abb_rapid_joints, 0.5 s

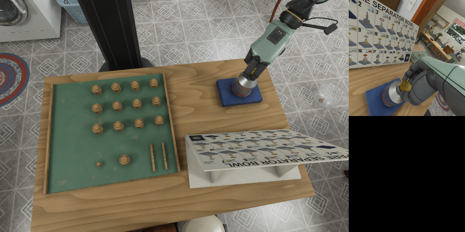R joints -63 60 32 -34 -107 112, 496 543 164, 1 0 -100, 58 -82 0, 27, tips 18 33 148, 31 79 150, 8 79 150, -13 52 68. Torso joints 737. Base. Camera 821 172 707, -34 11 -94, 15 99 6
MoveAbsJ [-62.6,59.7,32.1,-34.3,-107.3,111.6], vmax, fine, tool0;
g_MoveTo 26.8;
Set_thumb [18.1,33.2,148.3];
Set_index [30.7,79.3,150.1];
Set_middle [7.9,78.9,149.8];
Set_ring [-13.4,51.9,67.6];
Set_torso [737.1];
Set_base [0.0,0.0,0.0];

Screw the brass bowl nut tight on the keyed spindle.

MoveAbsJ [-63.1,50.3,51.1,-38.1,-106.0,92.2], vmax, fine, tool0;
g_MoveTo 31.5;
Set_thumb [17.9,30.7,148.5];
Set_index [30.8,81.5,150.2];
Set_middle [7.8,81.8,150.2];
Set_ring [-13.4,52.0,67.7];
